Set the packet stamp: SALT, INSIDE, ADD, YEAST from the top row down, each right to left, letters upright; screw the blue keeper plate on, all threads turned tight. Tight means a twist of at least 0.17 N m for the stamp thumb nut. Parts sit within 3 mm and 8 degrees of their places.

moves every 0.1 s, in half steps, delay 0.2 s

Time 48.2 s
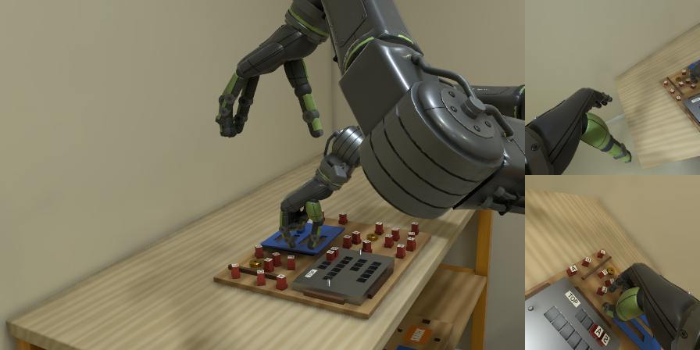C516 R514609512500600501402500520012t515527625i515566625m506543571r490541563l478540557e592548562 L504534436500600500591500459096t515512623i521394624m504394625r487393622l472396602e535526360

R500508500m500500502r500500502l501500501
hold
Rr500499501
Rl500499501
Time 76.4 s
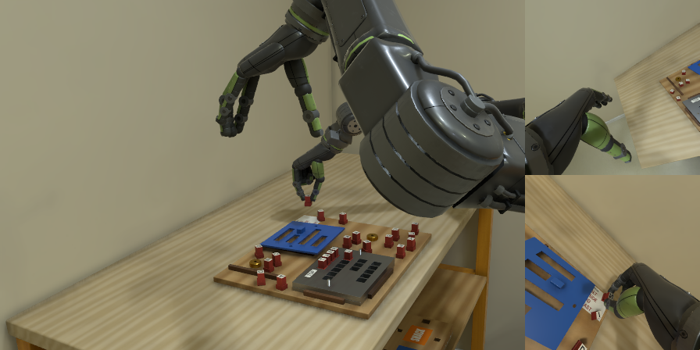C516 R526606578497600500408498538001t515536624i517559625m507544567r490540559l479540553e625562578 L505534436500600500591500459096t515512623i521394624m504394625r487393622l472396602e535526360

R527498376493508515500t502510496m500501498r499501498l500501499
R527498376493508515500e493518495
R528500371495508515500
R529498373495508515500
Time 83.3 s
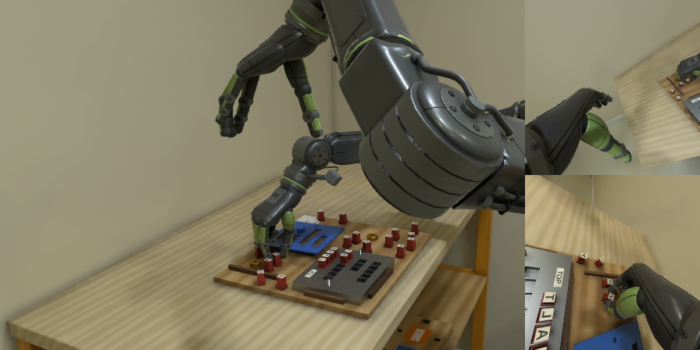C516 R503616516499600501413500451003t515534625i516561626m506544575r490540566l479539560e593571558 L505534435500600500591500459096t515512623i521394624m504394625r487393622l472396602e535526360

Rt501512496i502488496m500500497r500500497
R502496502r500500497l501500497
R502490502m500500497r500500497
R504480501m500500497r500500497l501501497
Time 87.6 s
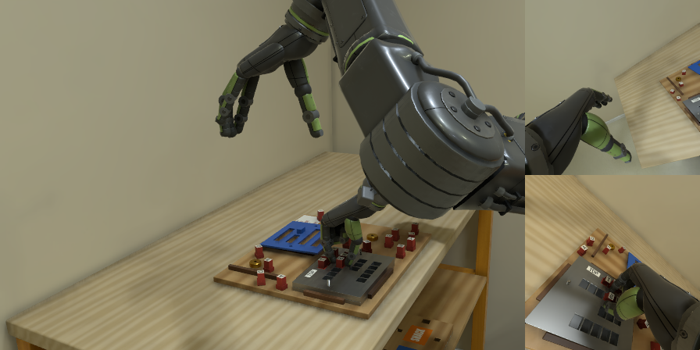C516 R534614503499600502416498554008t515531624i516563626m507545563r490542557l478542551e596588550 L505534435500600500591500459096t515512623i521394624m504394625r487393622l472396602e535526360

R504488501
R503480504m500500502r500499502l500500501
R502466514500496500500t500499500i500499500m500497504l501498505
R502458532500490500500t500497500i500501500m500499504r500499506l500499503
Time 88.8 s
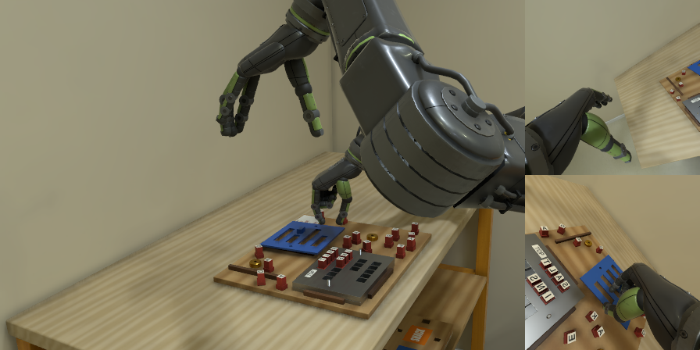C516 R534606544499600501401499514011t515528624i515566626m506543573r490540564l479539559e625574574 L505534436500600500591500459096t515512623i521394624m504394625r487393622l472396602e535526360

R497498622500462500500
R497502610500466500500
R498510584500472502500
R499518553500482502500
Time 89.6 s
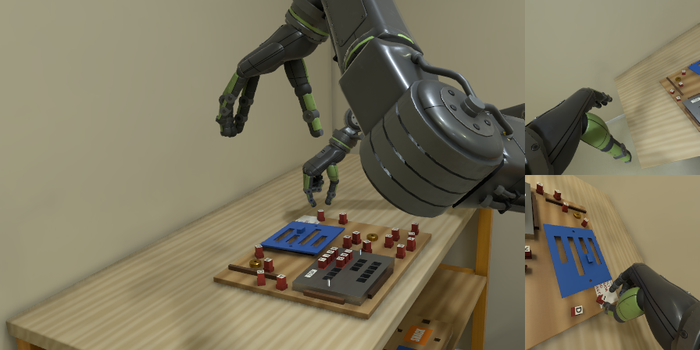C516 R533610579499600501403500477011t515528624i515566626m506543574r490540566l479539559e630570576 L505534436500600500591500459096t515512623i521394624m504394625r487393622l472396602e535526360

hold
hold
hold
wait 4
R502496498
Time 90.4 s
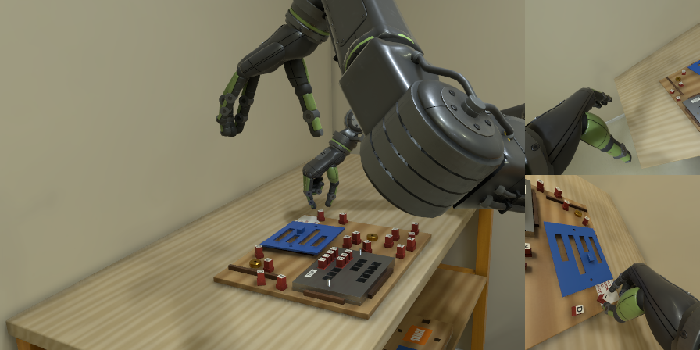C516 R533611579500600501403500477011t515528624i515566626m506543574r490540566l479539559e630571576 L505534436500600500591500459096t515512623i521394624m504394625r487393622l472396602e535526360

hold
hold
R502498498
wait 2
Re501480506
Re502468510
Re500464510
Re499466508
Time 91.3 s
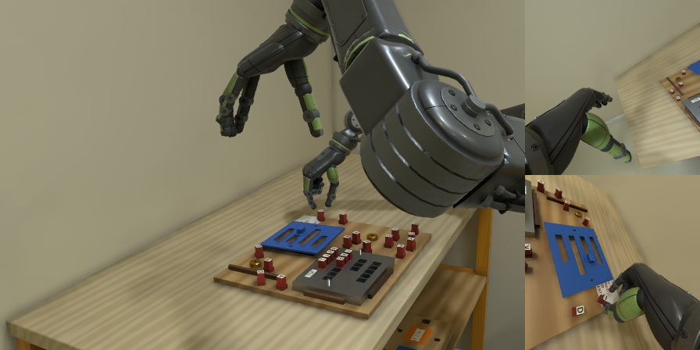C516 R533611579500600501403500477011t515528624i515566626m506543574r490540566l479539559e630569577 L505534436500600500591500459096t515512623i521394624m504394625r487393622l472396602e535526360

Re501460508
R500496498e499462506
Re497466505
Re496470503
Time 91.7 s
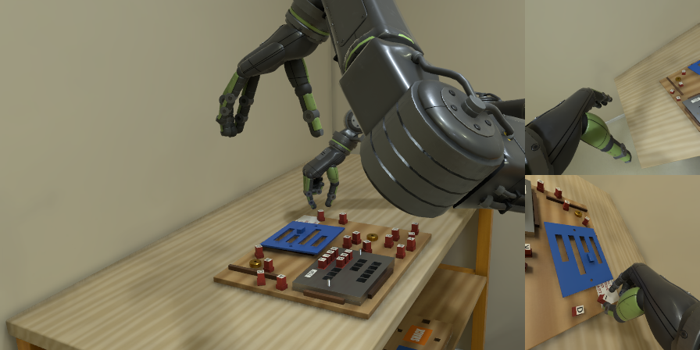C516 R533611579500600501403500477011t515528624i515566626m506543574r490540566l479539559e630561579 L505534436500600500591500459096t515512623i521394624m504394625r487393622l472396602e535526360

Re498468502
Re494468501 Le502496498
Re496468501
Re490470500
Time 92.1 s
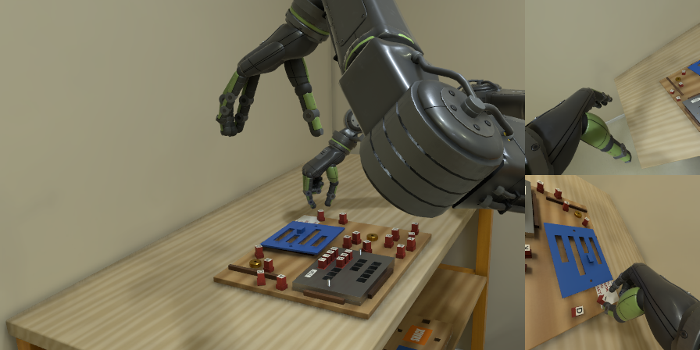C516 R532611579499600501403499477011t515528624i515566626m506543574r490540566l479539559e630553580 L505534436500600500591500459096t515512623i521394624m504394625r487393622l472396602e535526360

R504500499
hold
hold
hold
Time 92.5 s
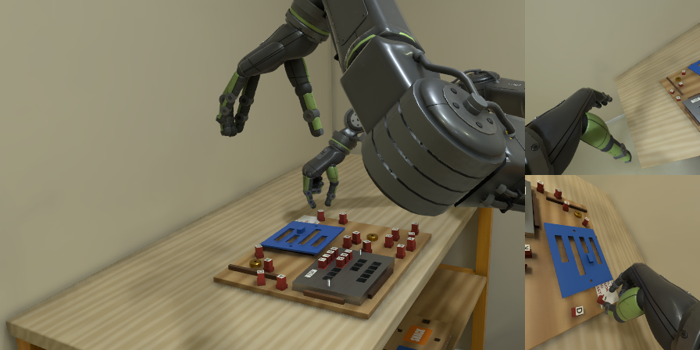C516 R532611579499600501403499477011t515528624i515566626m506543574r490540566l479539559e629548580 L505534436500600500591500459096t515512623i521394624m504394625r487393622l472396602e536525360

R502506498
R501518496502502500500
R501522496
R502520498t500505500i500494500
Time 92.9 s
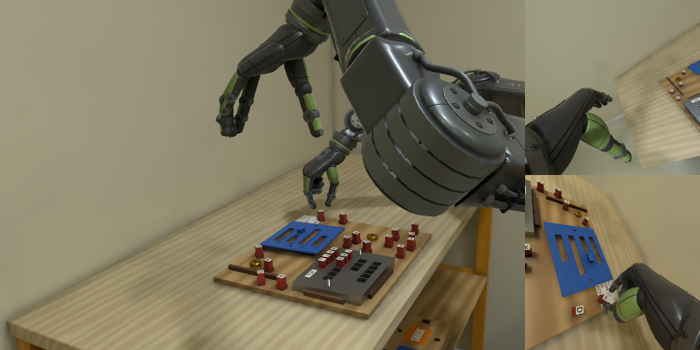C516 R533612579499600501403500477011t515528624i515566626m506543574r490540566l479539559e629548580 L505534436500600500591500459096t515512623i521394624m504394625r487393622l472396602e536525360

hold
R502502498i500494500
Rt500504500i501495500
Rt500504500
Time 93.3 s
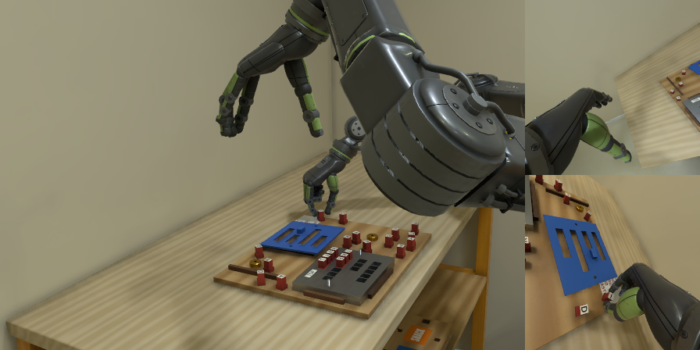C516 R533616579500600501402500478005t515532624i515561626m506543574r490540566l479539559e628550580 L505534436500600500591500459096t515512623i521394624m504394625r487393622l472396602e536525360

Rt501500500
Rt501504499i501493498m500500499
Rt501508497i501489496m500500497r500500497l500500498
R502496500t501511496i502489495l501500497
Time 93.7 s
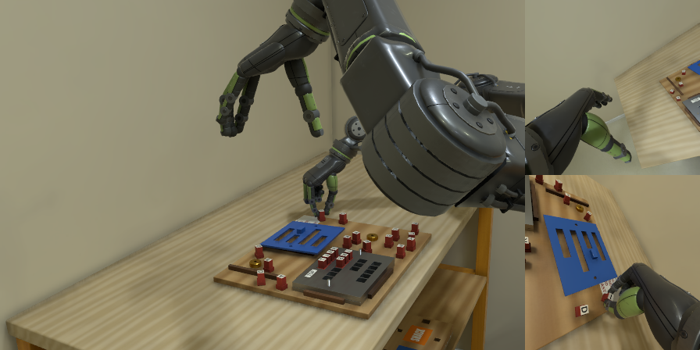C516 R533616578500600501402500478003t515533625i516559626m506543574r490540566l479539559e628550580 L505534436500600500591500459096t515512623i521394624m504394625r487393622l472396602e536525360

R502490500t501513496i502488496m500500497
R502480500m500500497r500500497l501501497
R501460494m500500497
R502446486498504502500m500500497r500500497l500500498e506474501 Le500500500
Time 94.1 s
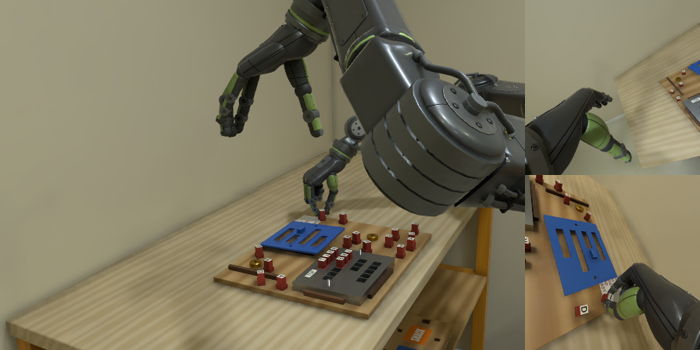C516 R533616579500600501402500478001t515534624i516557625m506543571r490540563l479539557e629550580 L505534436500600500591500459096t515512623i521394624m504394625r487393622l472396602e536525360

R503450461494510503500m500500497r500500497l500500498
R503464435493518505500
R502482420493522507500m500500497r500501497l500501498
R504492416491524508500
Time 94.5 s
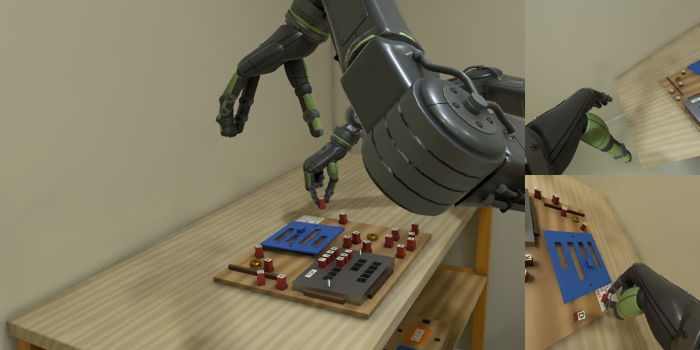C516 R533606574498600499402498482001t515534624i516557626m506544568r490540560l479539554e631545580 L505534436500600500591500459096t515512623i521394624m504394625r487393622l472396602e536525360

R504496416491524508500m500500497l500501498
R503498414491524508500
R505500412491524508500m500501498r499501499l500501499
R505498410492526510500
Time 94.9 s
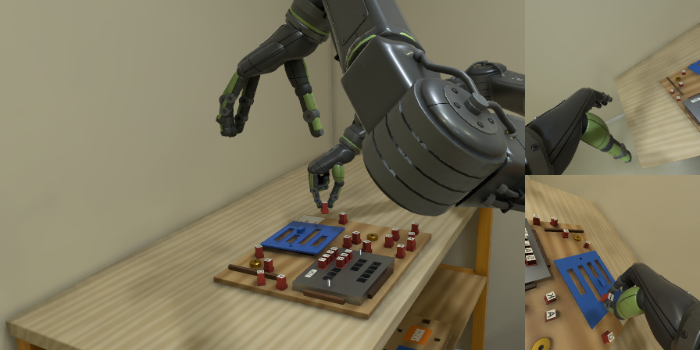C516 R533604557492600495400492499001t515534624i516557626m506544565r490541557l479541552e632543580 L505534436500600500591500459096t515512623i521394624m504394625r487393622l472396602e536525360

R506500393490530512500e454520492
R506500379490534514500e430524482 Le500500500
R504498369491536516500e403532468
R504496371491536516500
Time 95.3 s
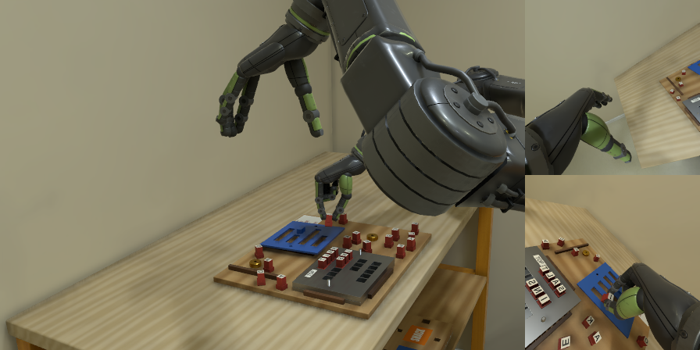C516 R533605532482598490404485522002t515534624i516557626m506545563r490542556l478541551e622548578 L505534436500600500591500459096t515512623i521394624m504394625r487393622l472396602e536525360

R505498386493534515500
R506504406496528513500
R506518438497518509500e432536445
R505528469499510504500e464524466
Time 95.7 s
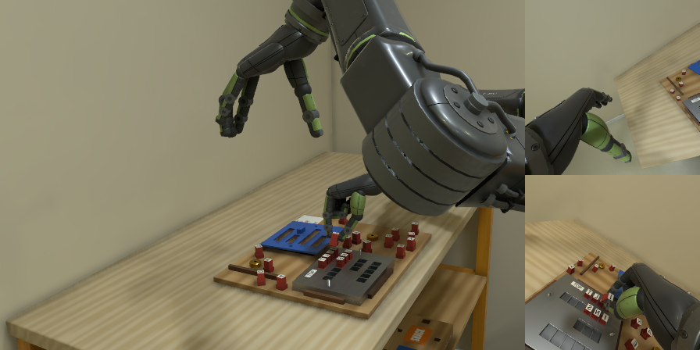C516 R533605505468594491415476547002t515534624i516557626m506545563r490542556l478541551e598558566 L504534435500600500591500459096t515512623i521394624m504394625r487393622l472396602e536525360

R505528491
R502518502
R502510502
hold
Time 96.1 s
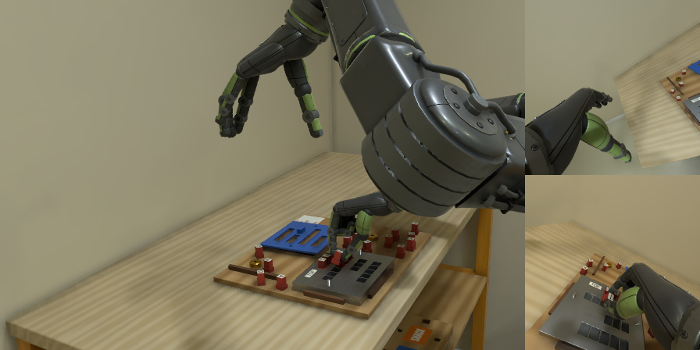C516 R533609499465593493419474552002t515534624i516557626m506545563r490542556l478541551e594561561 L505534435500600500591500459096t515512623i521394624m504394625r487393622l472396602e536525360

hold
hold
hold
hold
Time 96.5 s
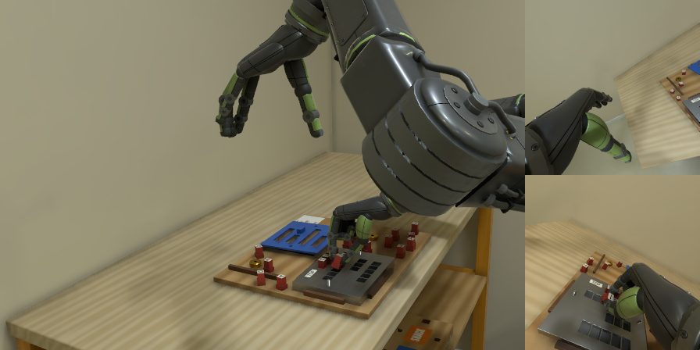C516 R533611499465593493419474552002t515534624i516557626m506545563r490542556l478541551e594562561 L505534435500600500591500459096t515512623i521394624m504394625r487393622l472396602e536525360

hold
R502498502
hold
R503498504
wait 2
R502498502
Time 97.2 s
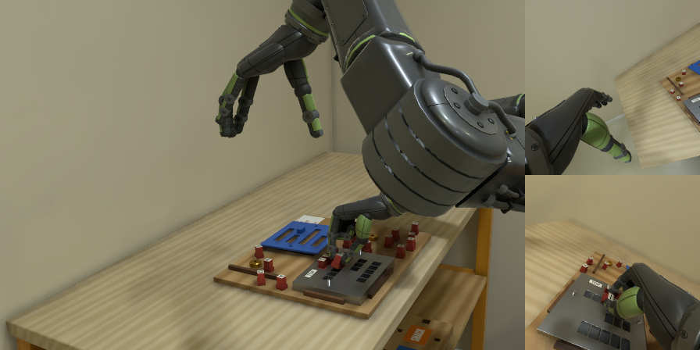C516 R533611499465593493419474552002t515534624i516557626m506545563r490542556l478541551e594562562 L505534435500600500591500459096t515512623i521394624m504394625r487393622l472396602e536525360

hold
R502500502500502502500
R500504500499508504500t503512497r500501499
R500508500496512503500
R504504501501510494500
R509500503505504481500
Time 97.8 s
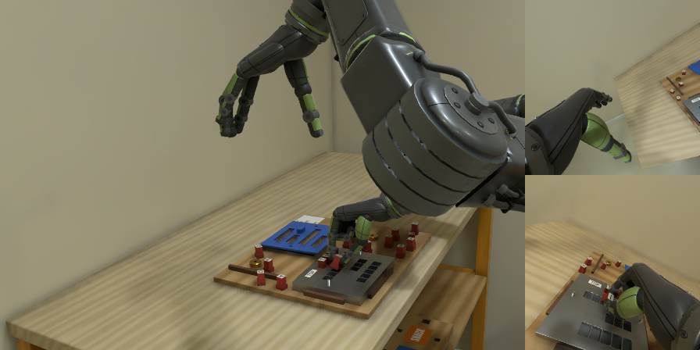C516 R533612499463593493421473556002t515534624i516557626m506545563r490542556l478541551e594563561 L505534435500600500591500459096t515512623i521394624m504394625r487393622l472396602e536525360

R502500500507500472500t501511497
R492504499509500468500
R487508498508500464500t500509497i501489496e469476475
R487508496508500466500t501507498i501492498
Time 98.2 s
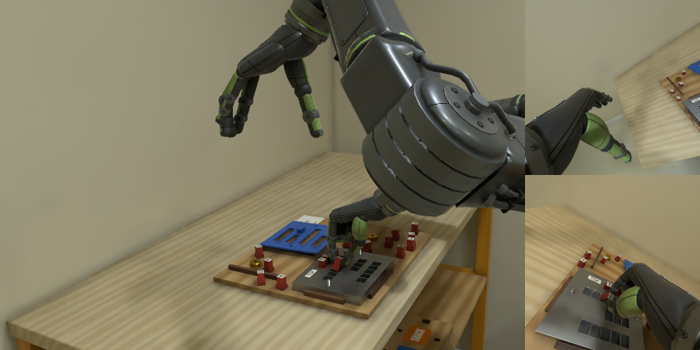C516 R533613500481598499419485557002t516534625i516557626m506545563r490543556l478542551e589562557 L505534435500600500591500459096t515512623i521394624m504394625r487393622l472396602e536525360

R493504497505500481500t500503499i500498499
Rt500499500i500501500
R504498501500500500500t500497500i500503500
Rt501495500i500505500
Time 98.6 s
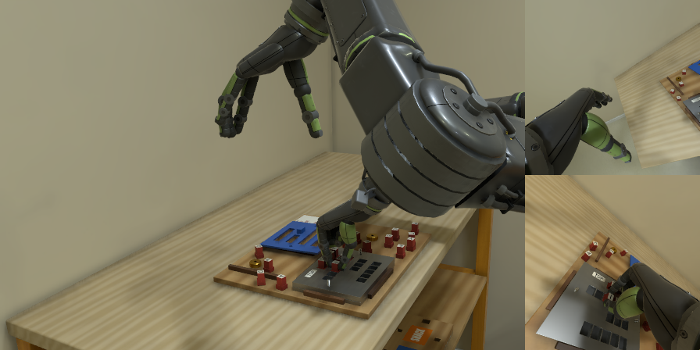C516 R532614499497600502418496557003t515534625i516558626m506545563r490543556l478542551e585559553 L504534435500600500591500459096t515512623i521394624m504394625r487393622l472396602e536525360

Rt500495500i499506500m500499505r500500503l500500503
Rt500499500m500499504r500499504l500499503
Ri499502500m500499508r500498507l501498506
Rr500499504l500499504
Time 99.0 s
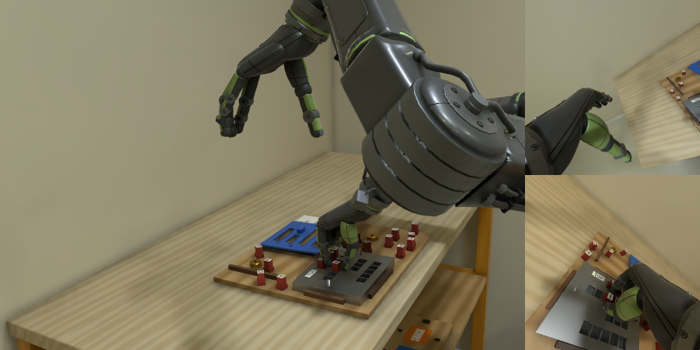C516 R532614499497600502418496557010t516529625i515563626m507544565r490543557l478541552e585559553 L505534435500600500591500459096t515512623i521394624m504394625r487393622l472396602e536525360

R502496502r500501504l500500503
R502494502i500501500m500500502r500500502l500500502
R502488502t499500500i500500499m500500502r500500502
R500480502500498500500i500500499m500500502
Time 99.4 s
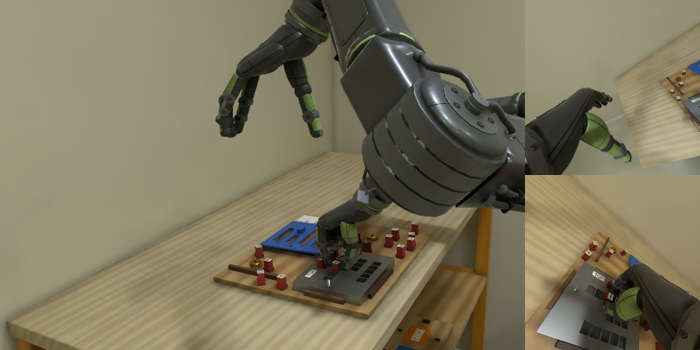C516 R532614499497600502418496557008t516530625i515563626m507543571r490542563l478540557e585559553 L505534435500600500591500459096t515512623i521394624m504394625r487393622l472396602e536525360

R492468510500492500500m500500502r500499501l501500501
R477464522500482500500t500498500i500502500r500499501
R450476541500462498500
R427490557500446498500r500500501l500499501e540480542
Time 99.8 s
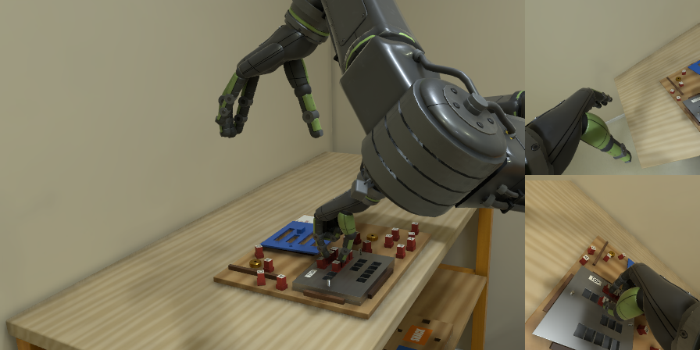C516 R530609500497600502415496553008t515530625i515563625m507543574r490541565l479540559e585557554 L505534435500600500591500459096t515512623i521394624m504394625r487393622l472396602e536525360

R421498562498442498500r500500501e534486533
R423498562498444498500e524490522
R431496557500448500500e510496508
R437498549500454502500e500500500
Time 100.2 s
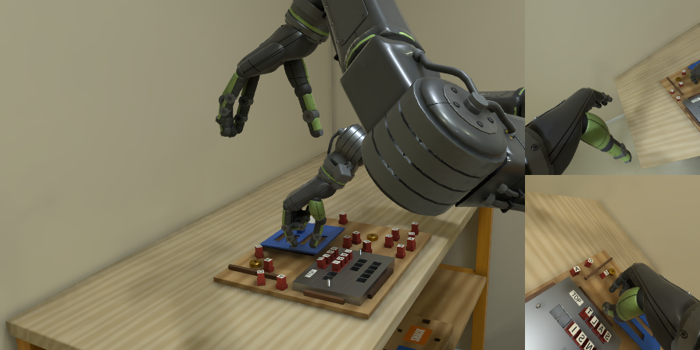C516 R513607514500600501401499512011t515528625i515565625m507543574r490540566l478539560e593552563 L505534436500600500591500459096t515512623i521394624m504394625r487393622l472396602e536525360

R443500544500458502500e493502493
R447500544500460500500
R454506536500466500500
R464514528500472502500
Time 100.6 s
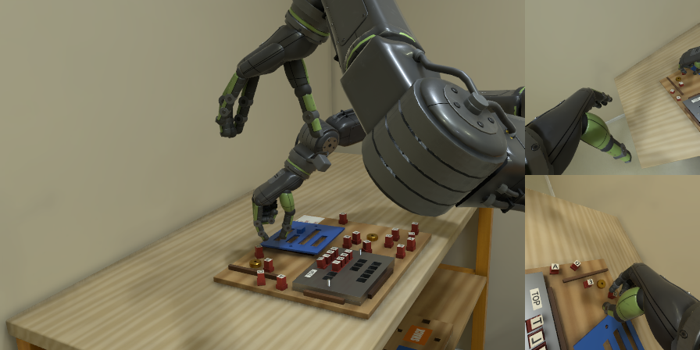C516 R501607523500600501401500483011t515528625i515565625m507543574r490540566l478539560e593552562 L505534435500600500591500459096t515512623i521394624m504394625r487393622l472396602e536525360

R480516516500484502500
R495512505500494502500
R502506500
R504500501
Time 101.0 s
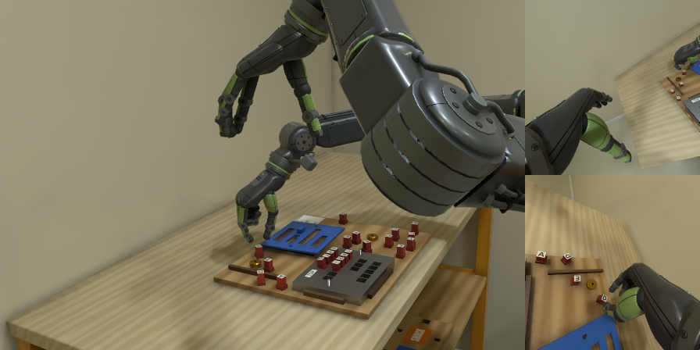C516 R494610528499600501406500467011t515528625i515565625m507543574r490540566l478539560e589555558 L504534436500600500591500459096t515512623i521394624m504394625r487393622l472396602e536525360

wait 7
R504498499
hold
hold
hold
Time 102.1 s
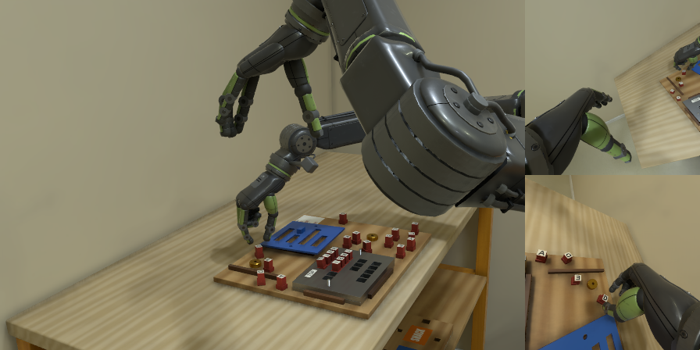C516 R494611528499600501406499467011t515528625i515565625m507543574r490540566l478539560e589556558 L505534435500600500591500459096t515512623i521394624m504394625r487393622l472396602e536525360

R504508499
R504518497
R504522497
R502518500t500506500i500497501
R502510500
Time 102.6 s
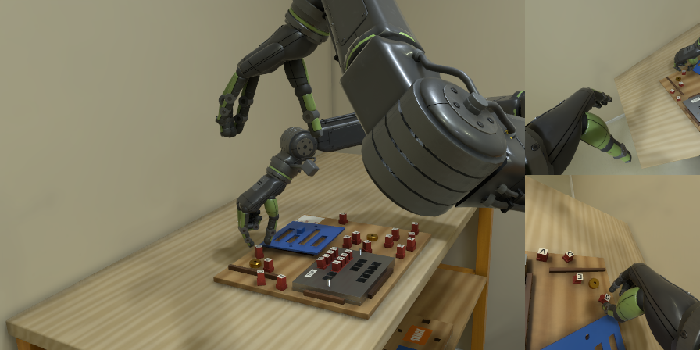C516 R494614528499600501406499467011t515528625i515565625m507543574r490540566l478539560e589558558 L505534435500600500591500459096t515512623i521394624m504394625r487393622l472396602e536525360

Rt500506500i500496500
R504498501t500505500i501493500
R504498501t500504499i501494499
Rt500508497i501491497m500500498r500500498l501501498
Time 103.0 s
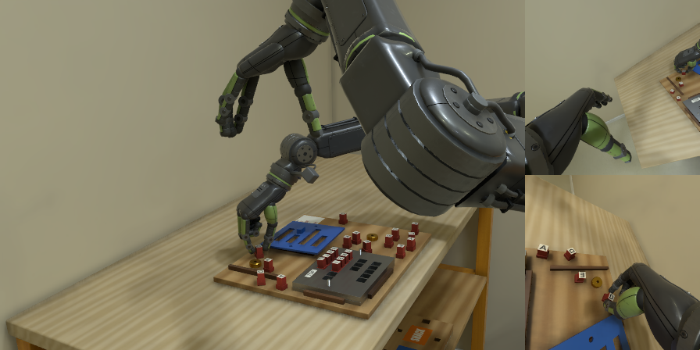C516 R494616527499600501406499467003t515534625i515562626m507543574r490540566l478539560e589559558 L505534435500600500591500459096t515512623i521394624m504394625r487393622l472396602e536525360

Rt501512496i502488496m500500497r500500497
R502490502i501490496m500500497l501500497
R502480500500498498500i502489496m500500497r500500497l501500497
R504460499500496500500m500500497r500500497
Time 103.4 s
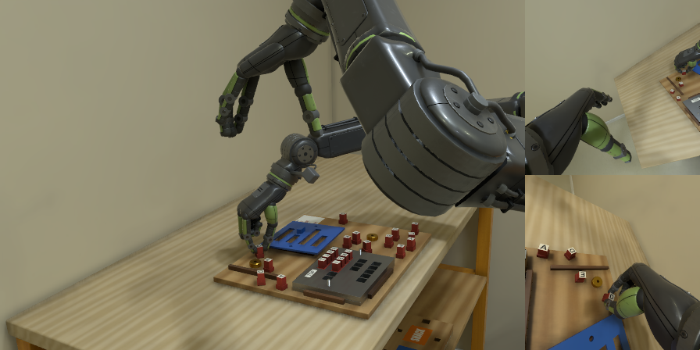C516 R494616527499600501406499467001t515535624i516559625m507543573r490540565l479540558e589559558 L505534435500600500591500459096t515512623i521394624m504394625r487393622l472396602e536525360

R507446495502492500500m500500497l500500498e501470504
R516450489504476499500m500500497r500500497l500500498
R526466477506458497500
R537484469508440497500t502512496m500500497r500501497l500501498
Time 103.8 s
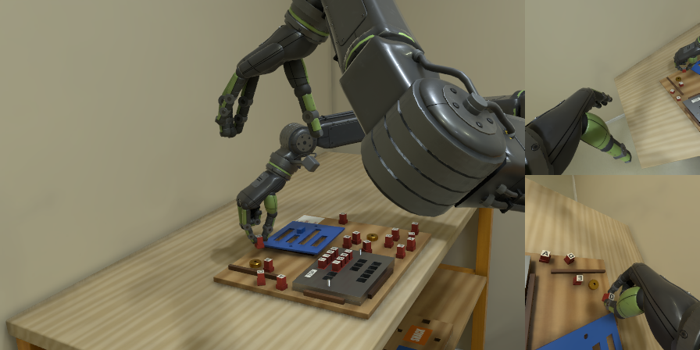C516 R495609527499600502407500464001t515535624i516558625m507543569r490540561l479540555e589555558 L505534435500600500591500459096t515512623i521394624m504394625r487393622l472396602e536525360

R542494462512428498500
R546500460512424500500m500500497r500501498l500501498
R548498459511424502500e490504490
R548498461511422504500m500501498r500501498e490498490
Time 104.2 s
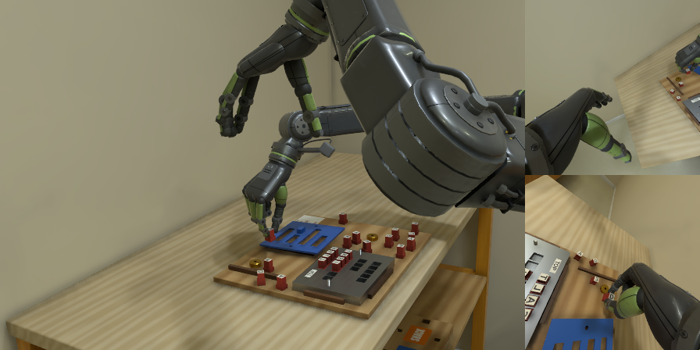C516 R502605521499600509430506428000t515536624i516559625m507544566r490541558l479540553e588555558 L505534435500600500591500459096t515512623i521394624m504394625r487393622l472396602e536525360

R548498463511422506500
R550498461510422508500r499501499l500501499
R550498463510422508500
R549498465508422509500
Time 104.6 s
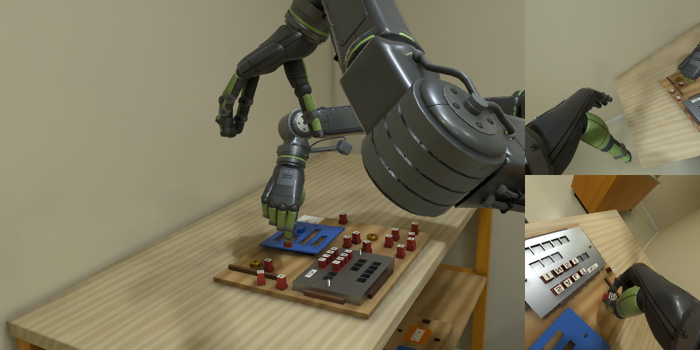C516 R511605512489598514481512403001t515536624i516559625m507544563r490542556l478541552e587555556 L505534435500600500591500459096t515512623i521394624m504394625r487393622l472396602e536525360

R549498465506422511500e490500490
R549500465504422511500e492498491
R547498467502424512500e492500491
R544500470500432510500e492504491
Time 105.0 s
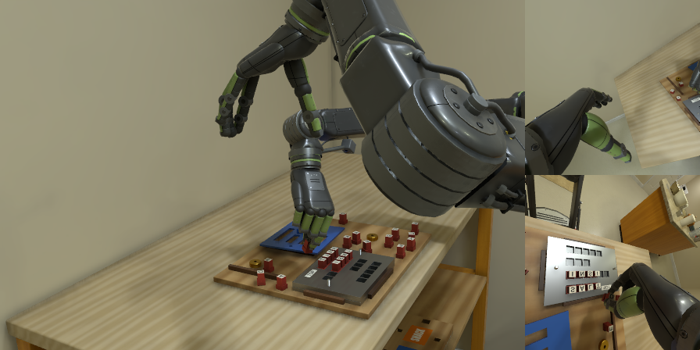C516 R522605502472596508544520413001t515536624i516559625m507545563r490542556l478542551e585556554 L505534435500600500591500459096t515512623i521394624m504394625r487393622l472396602e536525360

R534502476500444510500e495502495
R524514484499462506500
R513526492500480502500
R508526497500492500500
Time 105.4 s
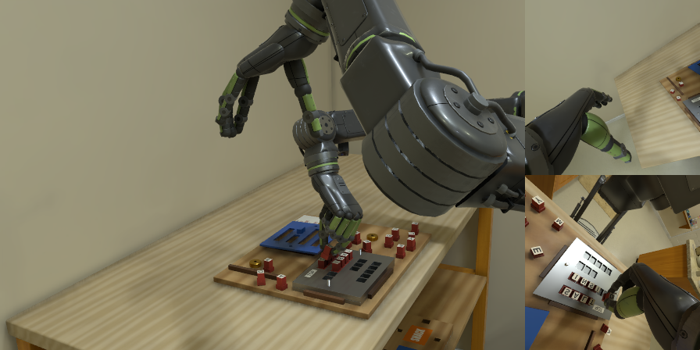C516 R529605496465593495576526440001t515536624i516559625m507545563r490542556l478542551e584556554 L505534435500600500591500459096t515512623i521394624m504394625r487393622l472396602e536525360

R502518502
R502508502
hold
hold
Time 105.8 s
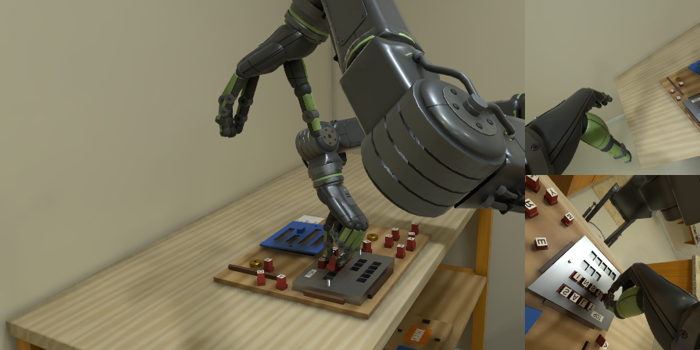C516 R531610495464593491581526448001t515536624i516559625m507545563r490542556l478542551e584559553 L505534435500600500591500459096t515512623i521394624m504394625r487393622l472396602e536525360

hold
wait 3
R502500502498502500500
R500504502496502499500
R501508504496502499500
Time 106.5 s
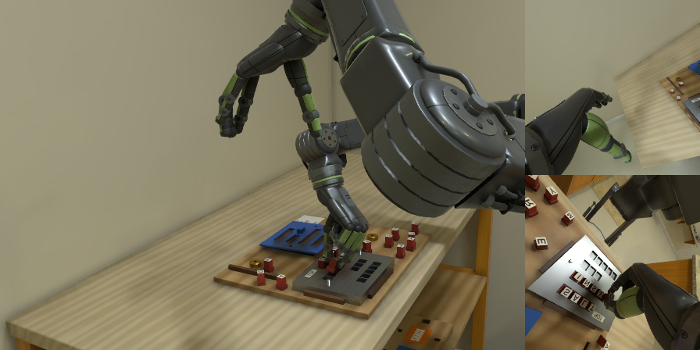C516 R531611495464593491581526447001t515536624i516559625m507545563r490542556l478542551e584560553 L505534435500600500591500459096t515512623i521394624m504394625r487393622l472396602e536525360

R503508504497502494500
R507502503502502487500
R506498501505502481500t503511497r500501500
R500500500508500474500
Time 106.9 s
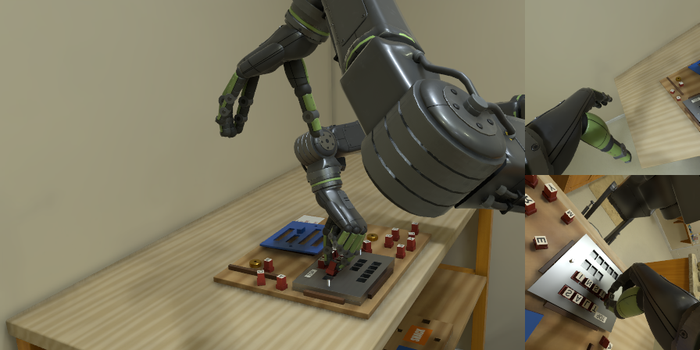C516 R530612495466594490581523445001t515536624i516559625m507545563r490542556l478542551e585561553 L505534435500600500591500459096t515512623i521394624m504394625r487393622l472396602e536525360

R494504499509500468500
R493506497507500470500
R493508497506500477500
R493506497504500479500
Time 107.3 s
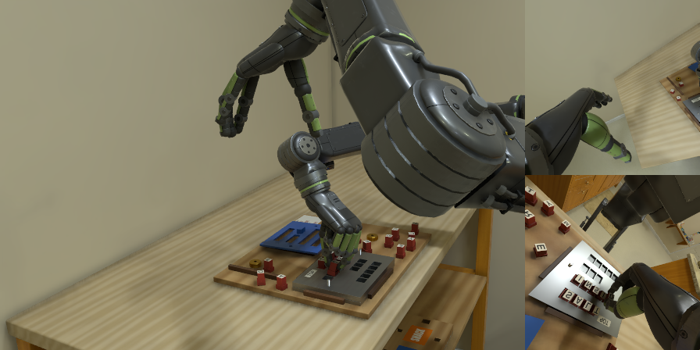C516 R530613495485599494583510445001t515535624i516558625m507545563r490543556l478542551e578560545 L504534435500600500591500459096t515512623i521394624m504394625r487393622l472396602e536525360

R498502498504500485500
hold
hold
Rt501510497i501492498
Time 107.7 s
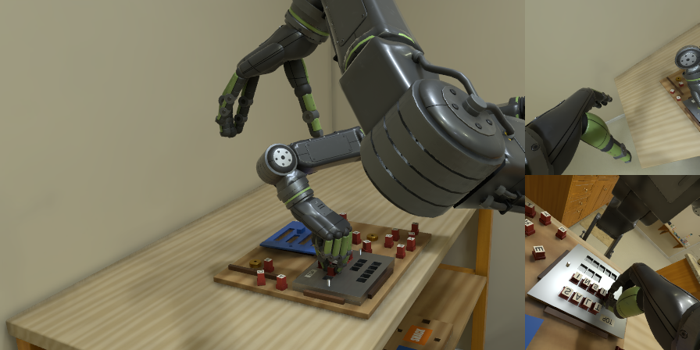C516 R529614495501600498584498445001t516535624i516558625m507545563r490543556l478542551e573561535 L505534435500600500591500459096t515512623i521394624m504394625r487393622l472396602e536525360

Rt500504499i500496499
Rt500499500i500501500
Rt500497500i500503500
Rt501496500i500504500
